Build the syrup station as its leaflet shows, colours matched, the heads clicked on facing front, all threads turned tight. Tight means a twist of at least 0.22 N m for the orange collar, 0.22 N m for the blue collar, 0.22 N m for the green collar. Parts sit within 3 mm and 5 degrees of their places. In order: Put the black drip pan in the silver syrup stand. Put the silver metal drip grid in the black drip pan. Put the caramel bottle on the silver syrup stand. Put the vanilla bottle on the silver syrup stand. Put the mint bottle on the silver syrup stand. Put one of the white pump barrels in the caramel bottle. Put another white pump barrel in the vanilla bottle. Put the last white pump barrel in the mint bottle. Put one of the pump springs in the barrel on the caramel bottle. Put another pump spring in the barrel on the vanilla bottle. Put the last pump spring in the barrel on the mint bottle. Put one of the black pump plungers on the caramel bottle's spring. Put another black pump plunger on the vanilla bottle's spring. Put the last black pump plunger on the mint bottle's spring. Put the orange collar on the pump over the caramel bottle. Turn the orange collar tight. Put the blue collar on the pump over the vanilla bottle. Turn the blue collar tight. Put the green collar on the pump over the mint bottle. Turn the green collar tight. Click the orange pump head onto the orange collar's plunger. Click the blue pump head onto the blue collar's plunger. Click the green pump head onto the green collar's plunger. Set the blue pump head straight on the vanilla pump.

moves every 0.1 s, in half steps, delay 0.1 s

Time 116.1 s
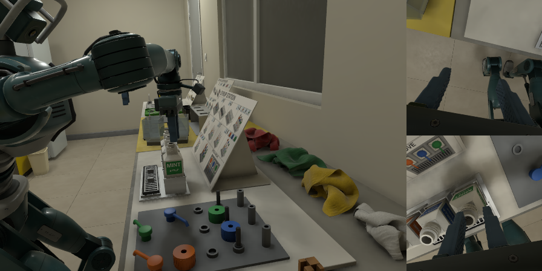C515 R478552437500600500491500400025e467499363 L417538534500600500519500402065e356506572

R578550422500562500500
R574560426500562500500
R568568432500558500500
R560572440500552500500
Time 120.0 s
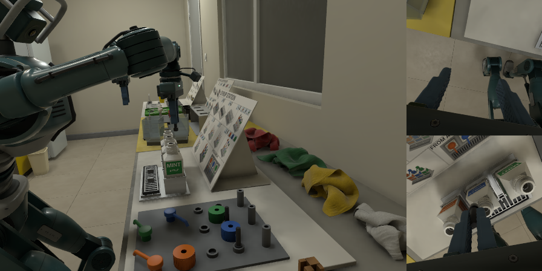C515 R473544468500600499489499401009e470494395 L417538534500600500519500402065e356506572

R468514555502486500500
R487514528502492500500
hold
hold
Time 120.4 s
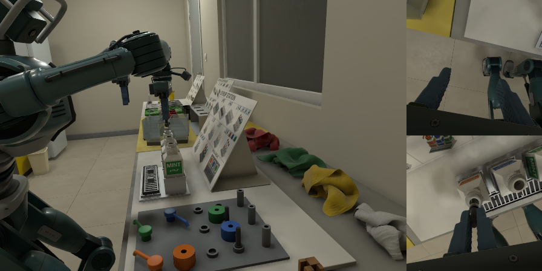C515 R466545482500600500502500400009e468494408 L417538534500600500519500402065e356506572

R500500498
hold
hold
R500508500
R500518498
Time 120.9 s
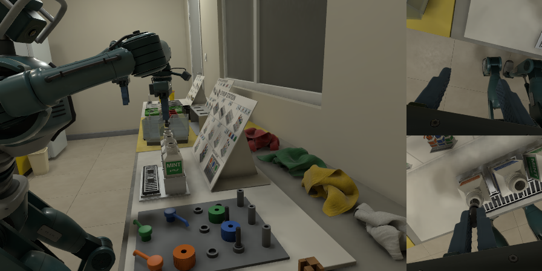C515 R466545482500600500502500400009e468494407 L417538534500600500519500402065e356506572

R500524498
R500526500
R500522500
R500518500
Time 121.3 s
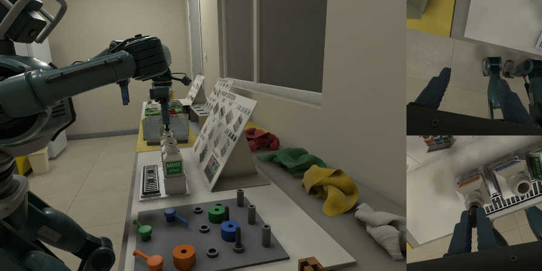C515 R466549482500600500501500400009e468497407 L417538534500600500519500402065e356506572

R500510500
R500504500
hold
hold
R500500500500500500511
